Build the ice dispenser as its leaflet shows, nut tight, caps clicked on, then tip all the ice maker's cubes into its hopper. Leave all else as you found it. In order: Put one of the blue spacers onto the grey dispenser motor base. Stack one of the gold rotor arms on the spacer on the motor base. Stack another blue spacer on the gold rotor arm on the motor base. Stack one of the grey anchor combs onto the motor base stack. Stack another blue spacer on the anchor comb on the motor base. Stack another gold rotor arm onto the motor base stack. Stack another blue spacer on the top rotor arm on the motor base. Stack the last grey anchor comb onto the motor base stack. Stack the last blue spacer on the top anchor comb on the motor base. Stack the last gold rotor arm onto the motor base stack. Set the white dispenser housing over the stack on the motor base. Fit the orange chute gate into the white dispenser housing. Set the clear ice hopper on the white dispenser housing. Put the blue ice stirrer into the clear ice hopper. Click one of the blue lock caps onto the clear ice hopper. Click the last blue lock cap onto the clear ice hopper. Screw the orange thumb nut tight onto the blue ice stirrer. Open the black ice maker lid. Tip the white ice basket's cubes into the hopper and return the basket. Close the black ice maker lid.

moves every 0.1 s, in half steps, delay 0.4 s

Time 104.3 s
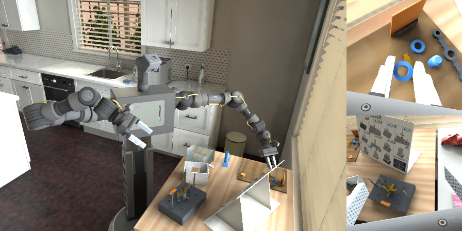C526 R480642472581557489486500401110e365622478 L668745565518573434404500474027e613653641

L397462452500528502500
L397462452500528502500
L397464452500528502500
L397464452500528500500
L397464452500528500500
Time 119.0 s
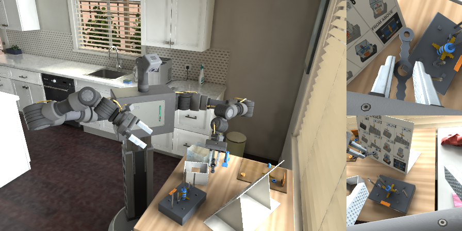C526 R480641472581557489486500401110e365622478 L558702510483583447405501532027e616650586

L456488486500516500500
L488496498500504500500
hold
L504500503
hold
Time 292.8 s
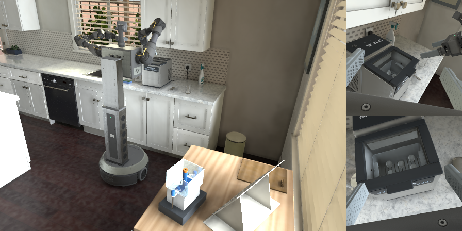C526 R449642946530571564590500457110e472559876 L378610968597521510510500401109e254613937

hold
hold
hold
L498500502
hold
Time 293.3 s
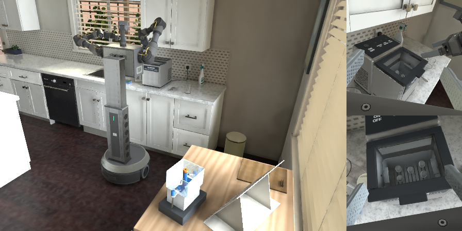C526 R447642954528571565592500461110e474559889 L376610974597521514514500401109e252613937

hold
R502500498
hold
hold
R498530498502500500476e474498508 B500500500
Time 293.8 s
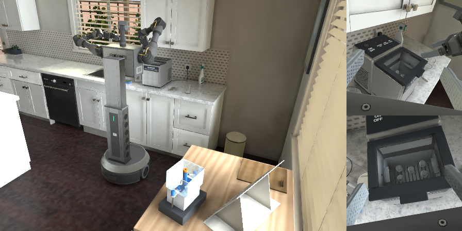C526 R446642954527571565592500462110e473559889 L374609973597521514515500401109e252613936

R497560493502502498500e455506525
R495578491505502497500e448520542
R493578491504502499500e453534551
R495578491504502499500
R500572490504502499500
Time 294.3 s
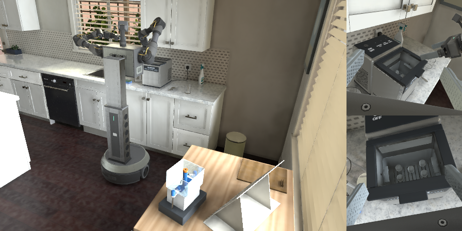C526 R447646953527570566592500462110e472559889 L375609973597521514515500401109e252613936

R501546494
R499518496
hold
hold
hold
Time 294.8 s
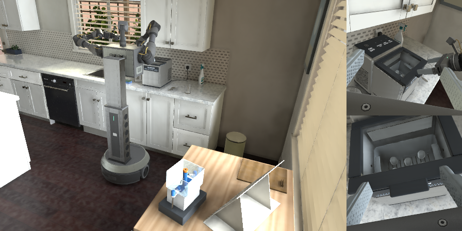C526 R446665951530567568592500460090e459567902 L375609973597521515515500401109e252613936

hold
hold
hold
R502500500
R504500499
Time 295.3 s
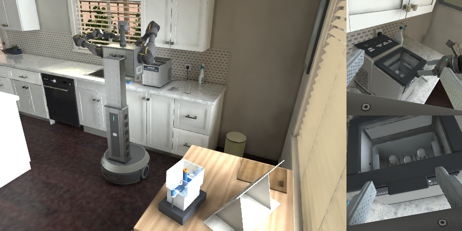C526 R445665951530567568592500460086e458568903 L375609973597521514515500401109e252613936

R506500499
hold
hold
hold
R498520500
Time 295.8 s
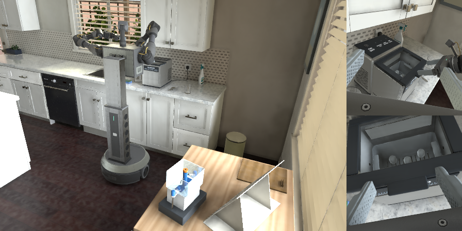C526 R446665951530567568592500460086e458569903 L375609973597521514515500401109e252613936

R498538500
R498548500
R500546502
R498530500
hold
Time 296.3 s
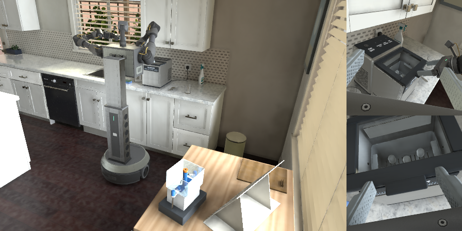C526 R446668951530567568592500460086e458569904 L375609973597521514515500401109e252613936

hold
R500500498500500500479
hold
hold
hold
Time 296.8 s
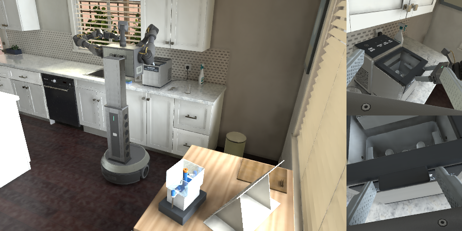C526 R446675951530567568592500460086e454577910 L375609973597521514515500401109e252613936

hold
hold
R502496498500502498494
R502484500
R504464501
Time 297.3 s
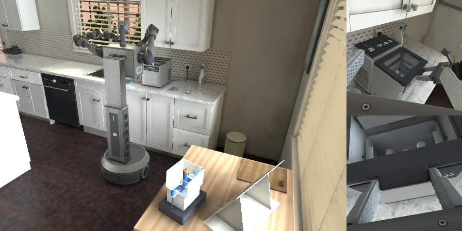C526 R445676951530567568592500460070e454577910 L374609973597521514515500401109e252613936

R505436507500500498500e528448456
R510412514500500500500e543438440
R514402525
R517406533500500498500
R521410544500500500500
R526414551
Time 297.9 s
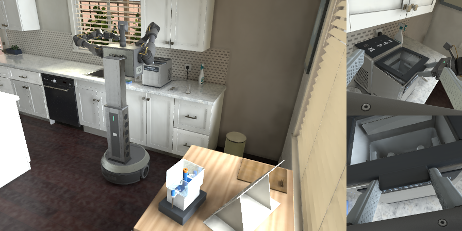C526 R446667952529568567592500460070e458571906 L374609973597521514515500401109e252613936

R528422560
R533430567e526492478
R536436575500500500500
R539444582
R540456586500500500500
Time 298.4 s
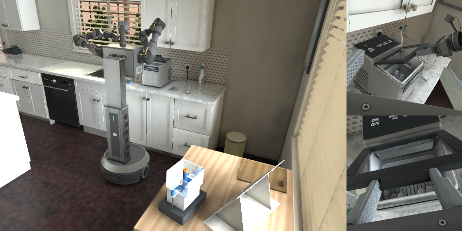C526 R450644961529569566592500460070e472561892 L374609972597521515515500401109e252613936

R542466588500500500500
R543476593
R545486593e486526534
R539496580
R530504562500500500500
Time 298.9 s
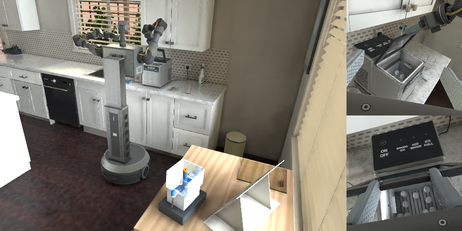C526 R459628981529570565591500460070e477562891 L374609972597521515515500401109e252613936

R525508547
R520508538
R514508523
hold
hold
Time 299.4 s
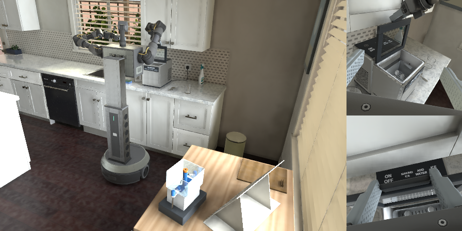C526 R466625998529571565591500460070e474567898 L374609973597521515515500401109e252613936

R504506501
hold
R502500500500500500500
hold
hold
R502500498
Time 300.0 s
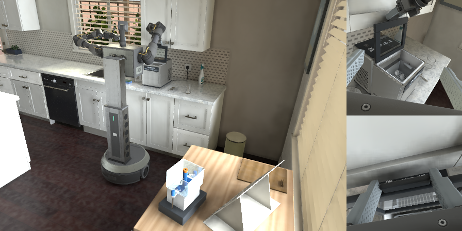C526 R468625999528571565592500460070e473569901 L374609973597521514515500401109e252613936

hold
R502500498500500500516
hold
hold
hold
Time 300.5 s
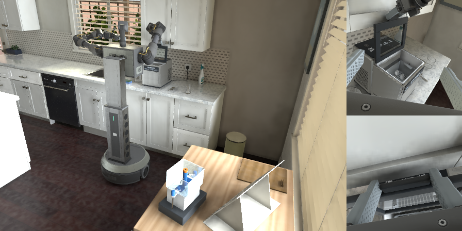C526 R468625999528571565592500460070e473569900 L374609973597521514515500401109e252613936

hold
hold
R497500495
R488496474500498500500
R478492450500494500500
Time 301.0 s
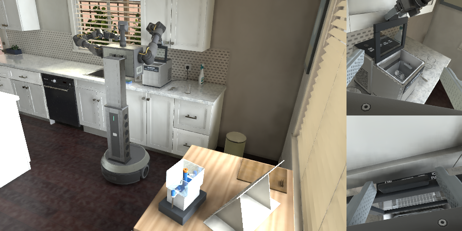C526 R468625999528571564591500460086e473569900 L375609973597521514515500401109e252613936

R472492438498490500500
R474498441496486499500
R479504458492476499500
R484512475488466500500
R487518484486462500500
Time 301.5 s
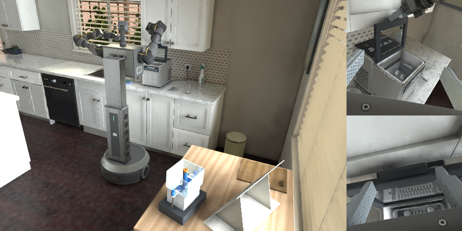C526 R464624994526571565593500463086e476565895 L375609973597521514515500401109e252613936

R489522484486462498500
R489522482488462498500
R487522482488460498500e533508487
R487522482488460498500
R487524482488462498500
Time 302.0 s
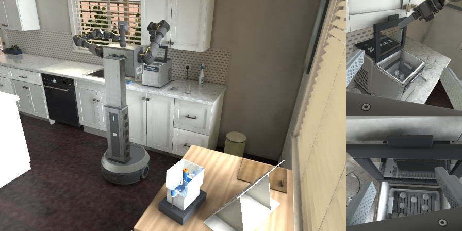C526 R460626986511576564599496487086e484565890 L375609973597521514515500401109e252613936

R487526482488462498500
R489524482488462498500
R491522480486460498500
R489522480486460498500
R490522478488462498500
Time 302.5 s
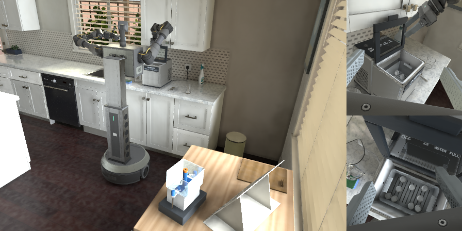C526 R457632982492582556598494521086e491567888 L375609973597521514515500401109e252613936

R490524478488462498500
R490524478488462498500
R491522482488464498500
R494512489492478501500
hold
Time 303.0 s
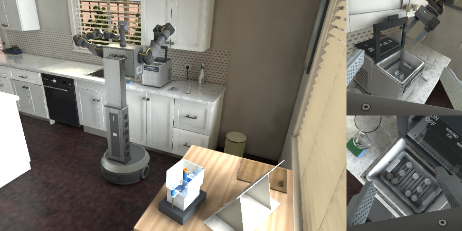C526 R454639976476589540583497556086e496571889 L375609973597521514515500401109e252613936

hold
hold
hold
R486530512495488491486
R470562521489478482500
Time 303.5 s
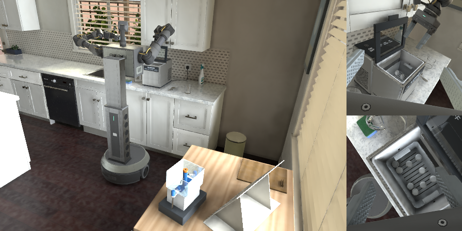C526 R452642974470591530572500570086e495572891 L375609973597521514515500401109e252613936

R458582529485472479500
R458580531485472479500
R460578530487472480500
R463576524487472480500
R470576519487474480500e413554558
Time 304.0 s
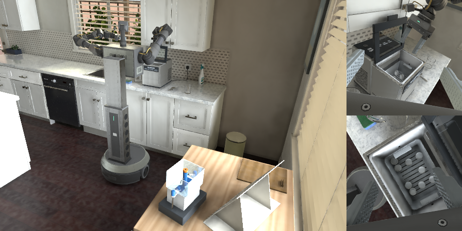C526 R449649976475594523565499576073e489574896 L375609972597521515515500401109e252613936

R477574518489476484500e428562551
R484568513493486491500e461560540
R490562509e491552527
R498558502
R502558498
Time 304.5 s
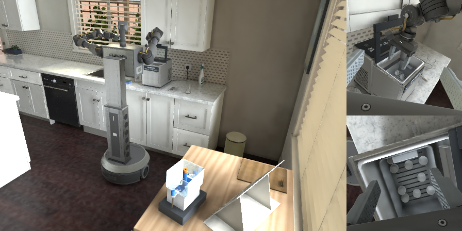C526 R440669983488599507544499590072e466584913 L375609973597521515515500401109e252613936

R502556498
R500556500e512544514
R500554500e510544514
R500550500e508538512
R502538500
